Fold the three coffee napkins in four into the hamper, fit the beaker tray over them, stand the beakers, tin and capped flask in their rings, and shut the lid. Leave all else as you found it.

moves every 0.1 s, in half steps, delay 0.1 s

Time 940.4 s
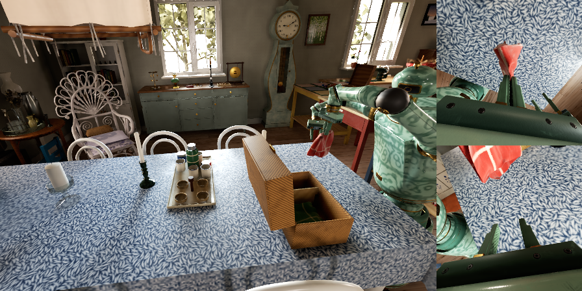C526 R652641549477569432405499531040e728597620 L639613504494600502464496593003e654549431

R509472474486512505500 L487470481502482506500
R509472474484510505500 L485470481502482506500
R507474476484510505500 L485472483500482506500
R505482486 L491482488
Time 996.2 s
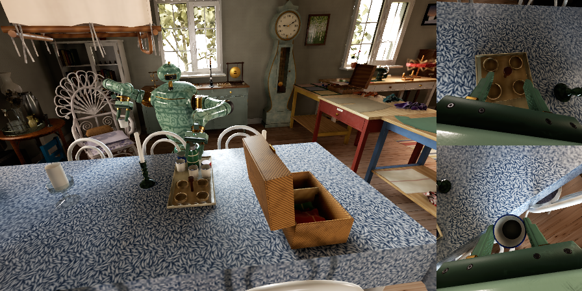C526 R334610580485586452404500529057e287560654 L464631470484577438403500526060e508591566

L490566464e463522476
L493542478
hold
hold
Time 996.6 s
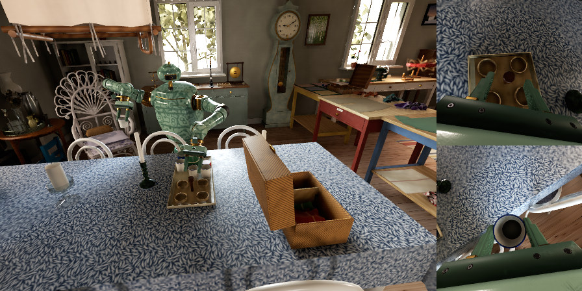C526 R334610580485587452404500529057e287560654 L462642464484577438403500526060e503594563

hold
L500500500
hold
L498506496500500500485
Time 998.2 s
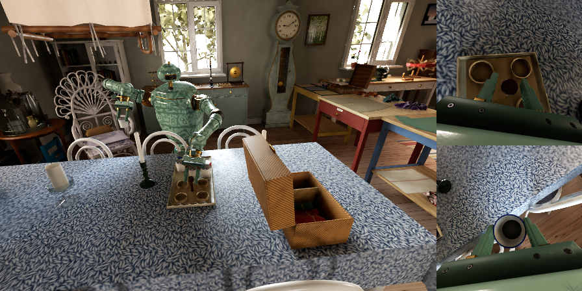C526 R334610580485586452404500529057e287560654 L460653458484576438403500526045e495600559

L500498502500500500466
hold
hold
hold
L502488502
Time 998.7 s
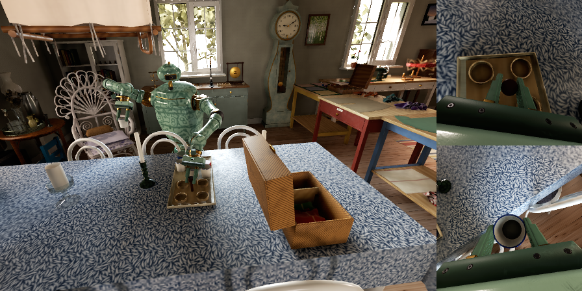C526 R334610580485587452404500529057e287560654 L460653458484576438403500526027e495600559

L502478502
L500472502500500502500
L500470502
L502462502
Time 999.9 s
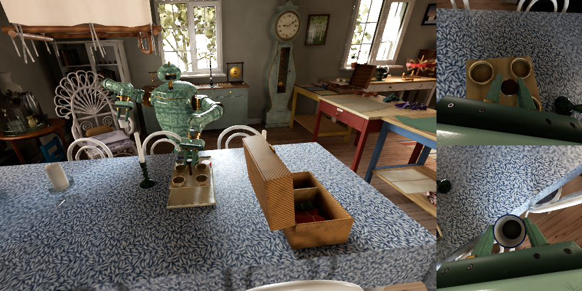C526 R334610580485587452404500529057e287559654 L460624460483576438403500525027e497588561

L497414528
L492428542
L485444561
L481450571
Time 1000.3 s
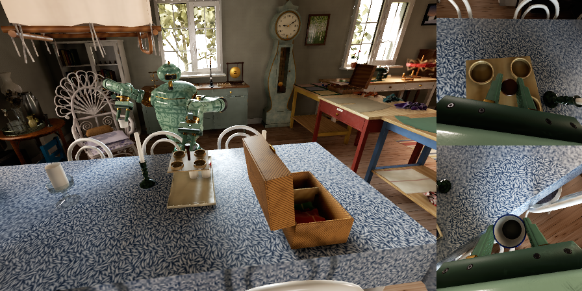C526 R334610580485587452404500529057e287560654 L458609469483576437403500525027e503581565

L479454571e535476526
L471472573e531480525
L463492578
L460498582
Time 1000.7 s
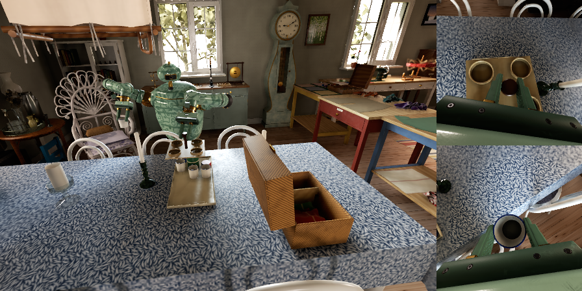C526 R334610580485587452404500529057e287560654 L452603484483576437403500525027e510578570

L462500582
L462500582
L460502582
L460500582
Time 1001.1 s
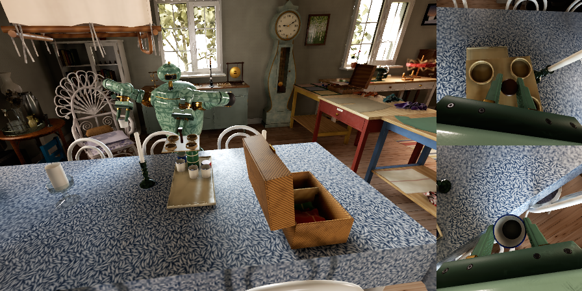C526 R334610580485587452404500529057e287560654 L445603500483576437403499525027e514577573

L460500582
L460500582
L460502582
L460500582e490472502
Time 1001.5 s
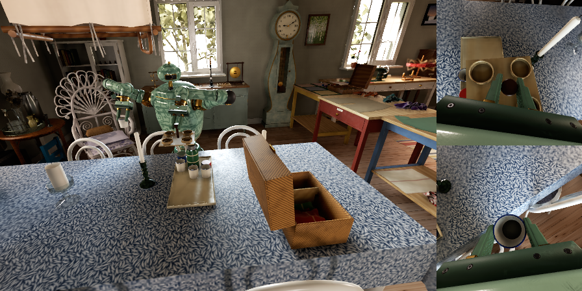C526 R334610580485587452404500529057e287560654 L436603519483576437403499525027e514573574

L460500582e482466501
L460500582e476464499
L463502578
L476500549
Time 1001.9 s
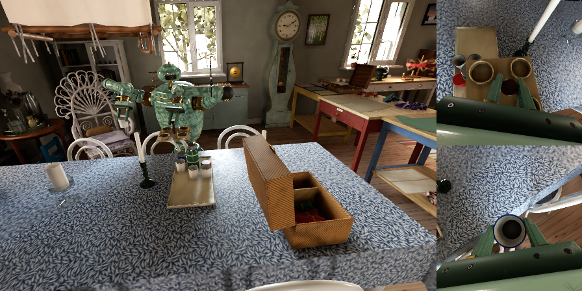C526 R334610580485587452404500529057e287560654 L428603536483576437403499525027e510566574

L491500518
hold
hold
hold
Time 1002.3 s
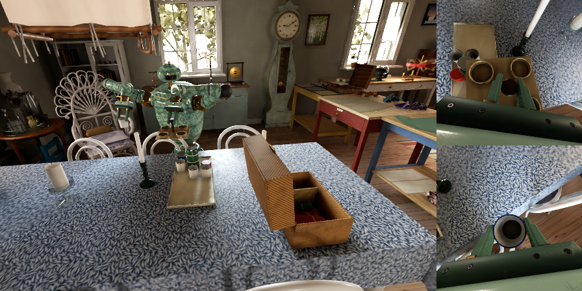C526 R334610580485586452404500529057e287560654 L427603538483577438403499525027e509565574

B496503501
B488509503
B480515505
B473521507
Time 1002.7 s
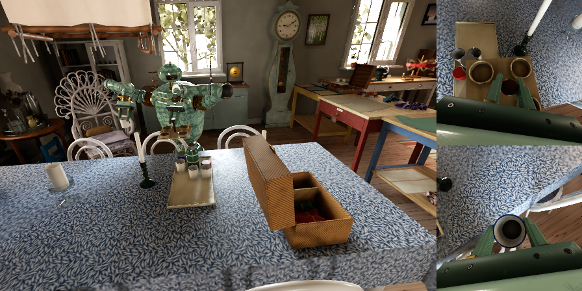C526 R337610582486587452404500529057e289560655 L431604540484577438403499525027e511565576

B466525509
B461529511
L502496504 B458532512
B456533512
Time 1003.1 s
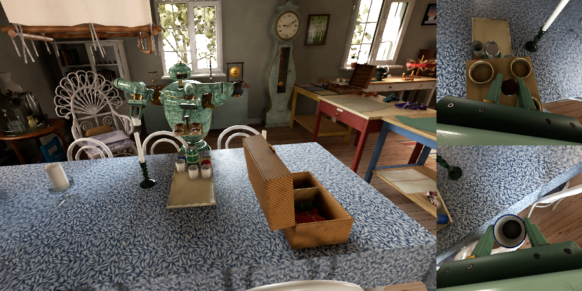C526 R356610590487587452403500526057e305560661 L451603551485577437402499522027e529565588

B455533511
B457532511
B460530511
B465527509
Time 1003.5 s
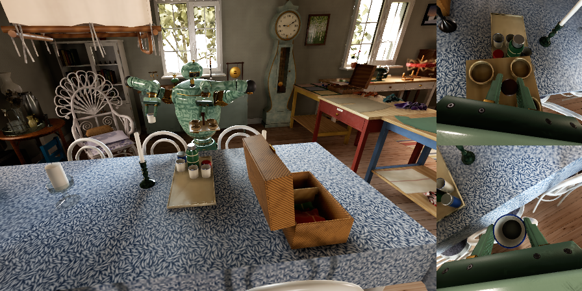C526 R379609601489586451403500523057e325560670 L475603565487576437402499519027e551565605

B472522507
B479516506
B487509504
B495504501
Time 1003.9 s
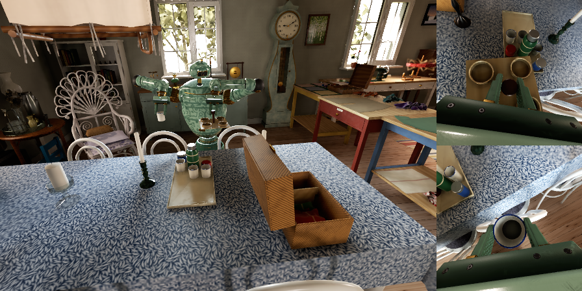C526 R393610608490586451402500521057e338560676 L489603574489576437401499517027e566565616

B499504500
B499507500
B498511501
B498516501
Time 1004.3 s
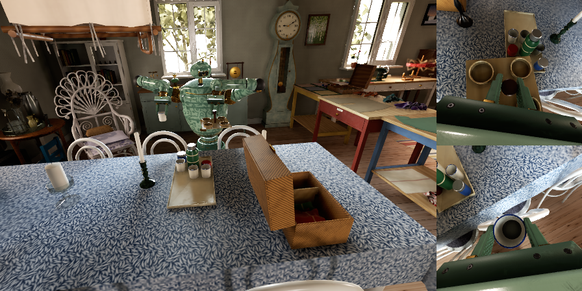C526 R395610608490587451402500520057e341560677 L492603574489577437401499516027e569565617

B497520501
B496524502
B495529502
B495533502
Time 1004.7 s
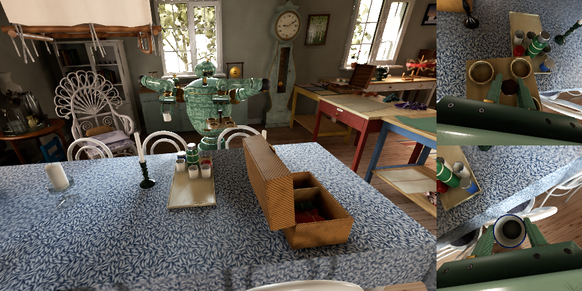C526 R405610607490587451402500520057e350560676 L502603573489577437401499516027e578565617

B494537503
B493540503
B492544503
B492547503
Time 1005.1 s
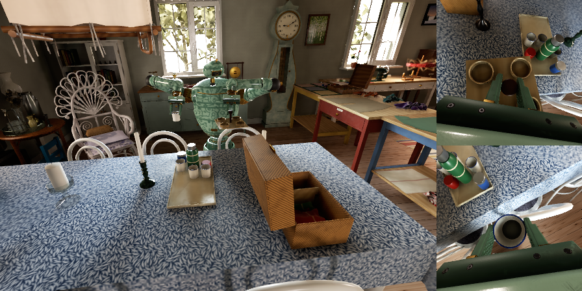C526 R422610605491587451402500519057e366560673 L519603572490577436401499515027e595565617

B492550503
B491553504
B490555504
B490557504
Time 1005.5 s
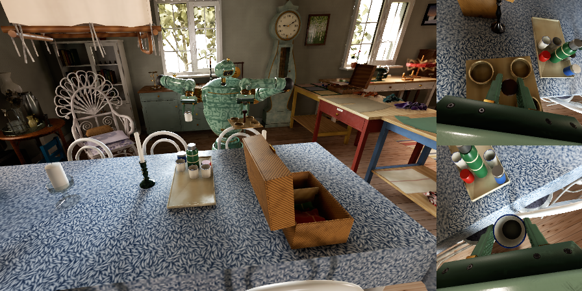C526 R446610602491587451402500518057e388560670 L543603571490577436401499514027e617565616

B490558504
B490560504
B490561504
B489562504
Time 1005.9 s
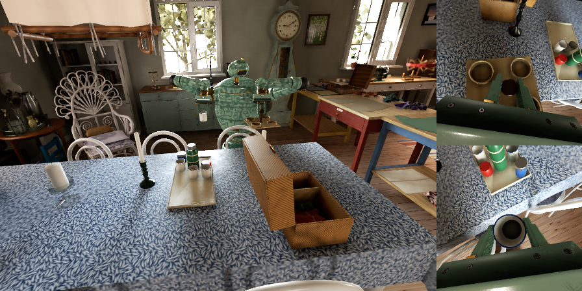C526 R473610600492587451401500517057e414560667 L571603569491577436401499513027e644565616

B489562505
B489562505
B489562504
B490562504
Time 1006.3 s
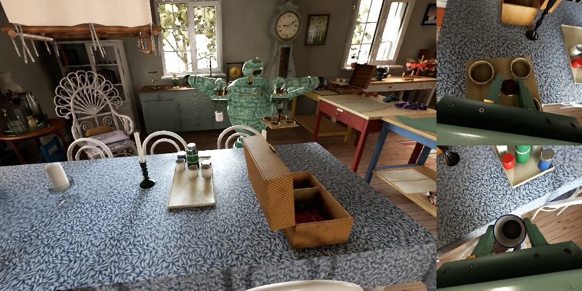C526 R502610598492587450401500516057e442560664 L600603569492577436401499512027e672565616

B490561504
B490559504
B490558504
B490556504
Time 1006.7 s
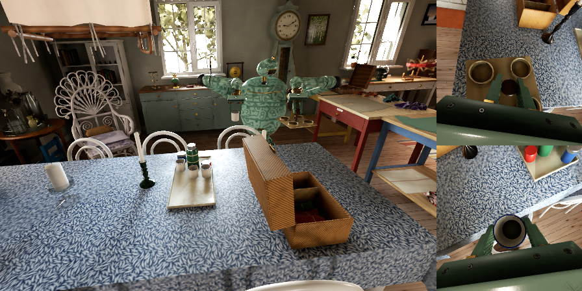C526 R529610596493587450401500514057e469560662 L628603568493577436401499510027e700565616

B490554504
B491551504
B492548503
B493545503
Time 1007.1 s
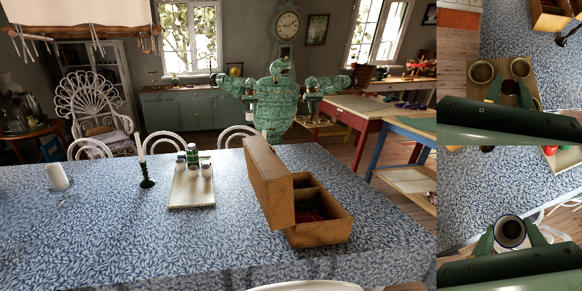C526 R554610595493586450401500513057e493560660 L653603568493576436400499509027e725565617

B493542503
B493539503
B494535502
B495531502
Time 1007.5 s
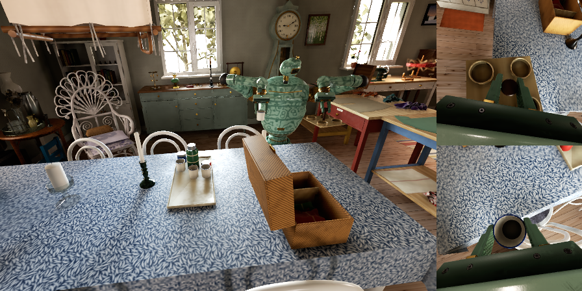C526 R573610594494586450401500512057e512560658 L672603568494577436400499508027e744565617

B495527502
B496523502
B497518501
B498514501
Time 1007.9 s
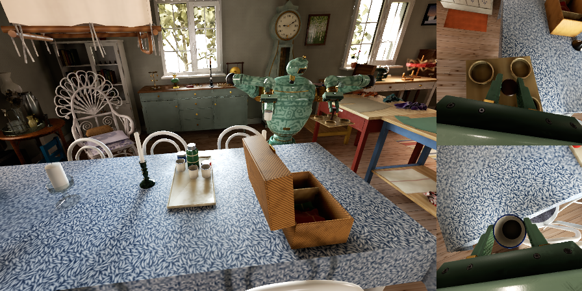C526 R585610593494586450401500512057e525560657 L684603568494576436400499508027e757565618

B499509501
B499505500
B499503498
B500505494
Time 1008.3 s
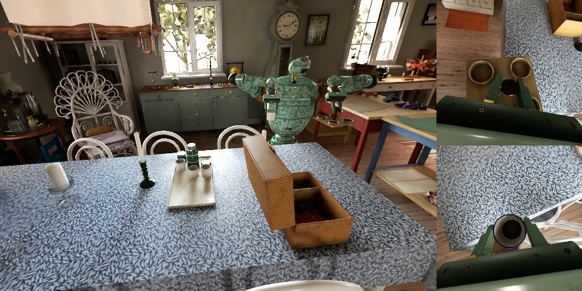C526 R588610593494587450401500512057e529560657 L687603568494577436400499508027e761565618

B500510488
B499516482
B498522475
B498527469
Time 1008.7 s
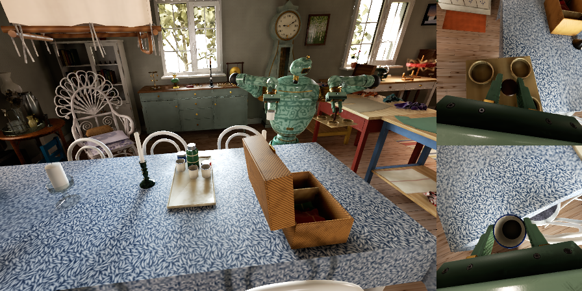C526 R589610595492587451401500516057e532560661 L687603566492577436401499512027e762565614

B498532464
B498536459
B499541453
B499546448
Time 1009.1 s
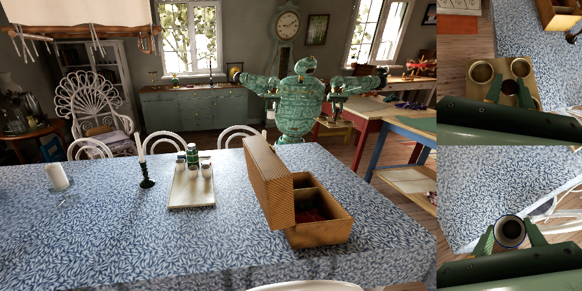C526 R591610603486586452404500529057e544560676 L684603561483576438403499525027e766565597

B498550444
B498553441
B498555437
B499558434
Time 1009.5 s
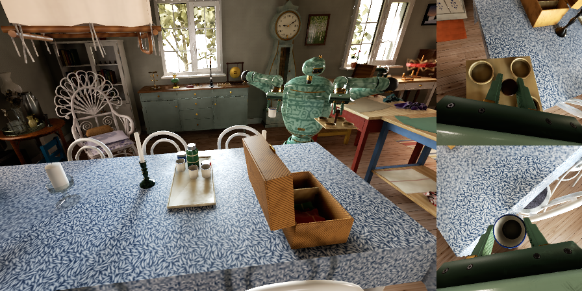C526 R595610611478586455410500543057e557560688 L681603555474576441408499539027e767565581

B499561431
B499563429
B498564428
B498565427
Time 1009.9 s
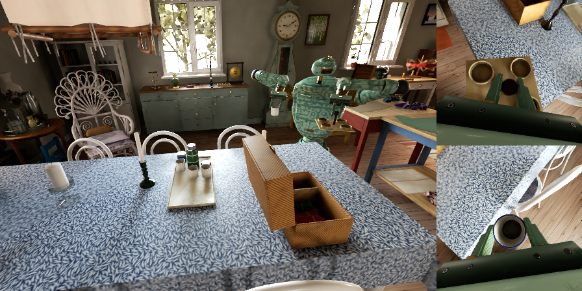C526 R603610622468586461422500563057e587560708 L673603547461577449420499560027e763565550

B499565427
B499564427
B499564428
B499563429
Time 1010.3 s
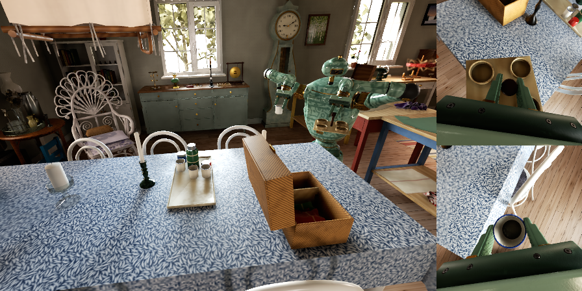C526 R611610629462586468436500577057e609560715 L666603543452577457433499574027e756565531

B499561431
B498559434
B498557436
B499554439
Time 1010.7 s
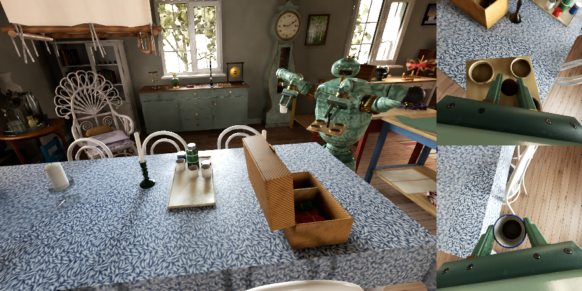C526 R622610635456586476453500588056e637560720 L658603539444577468449499586027e743565509

B499550443
B498546448
B498543452
B498538457
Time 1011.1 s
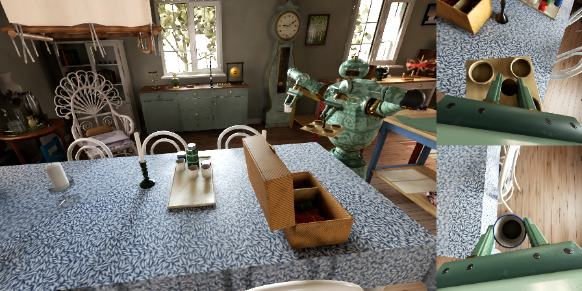C526 R631610638452587484468500595056e661560719 L650603537440577478464499593027e729565494

B498533462
B499529468
B499524474
B499518480
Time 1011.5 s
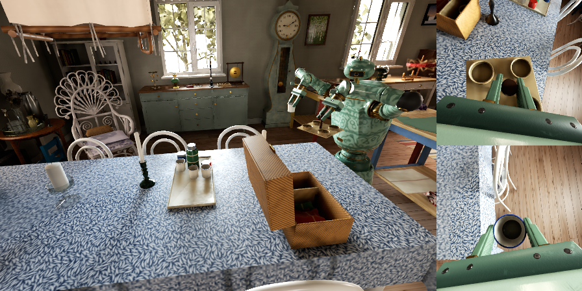C526 R637610639451586490479500598056e679560715 L645603537437577485475499597027e716565483

B499512486
B499507492
hold
B501505500
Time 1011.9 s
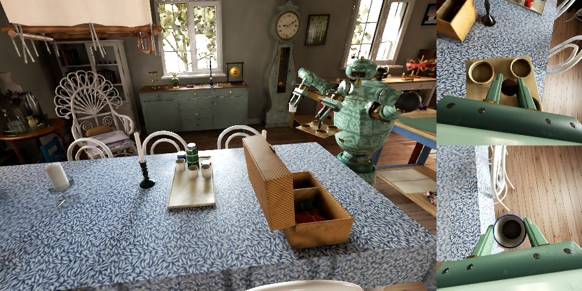C526 R639610639451586491482500598056e683560715 L644603537437577487478499598027e714565481

B502511500
B503517500
B504522500
B505528500
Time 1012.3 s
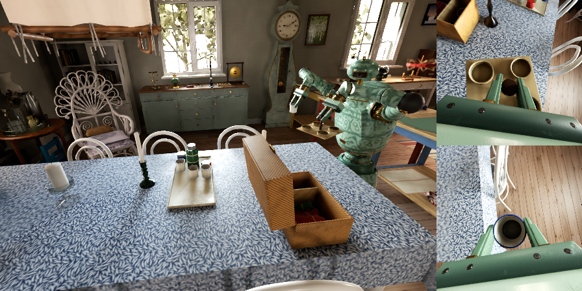C526 R639610634451586491482500598056e683560710 L644603531437577486478499598027e713565477

B506534499
B507540499
B507545499
B508550499
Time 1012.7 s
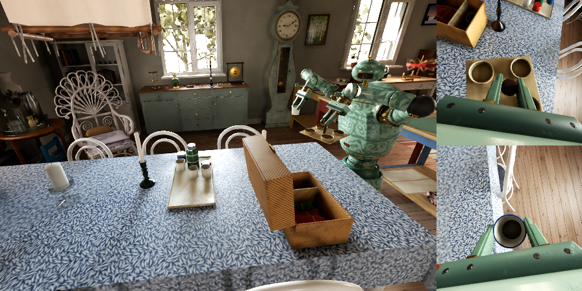C526 R638610616451587491482500598056e682560691 L643603514437577487478499598027e712565457

B509554499
B510558499
B510562499
B511565499
